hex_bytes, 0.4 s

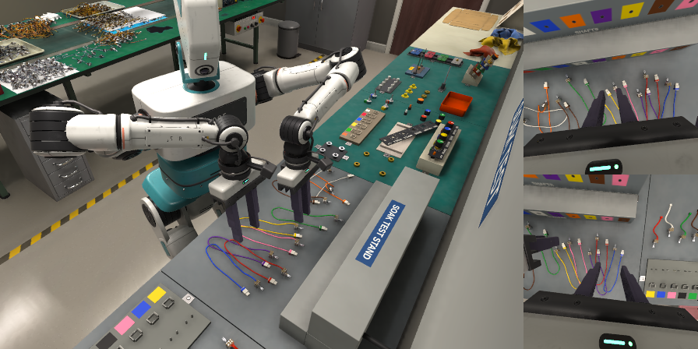R -26 639 548, 12 99 -10, -65 0 -76, 48. L 124 698 656, 14 98 -11, -58 0 -81, 27. Base. Camera 820, 1 65 76, 100 -2 0

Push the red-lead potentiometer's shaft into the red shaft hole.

84D85DC607F584484FC9D7FA7FF807800800800CA0800800800
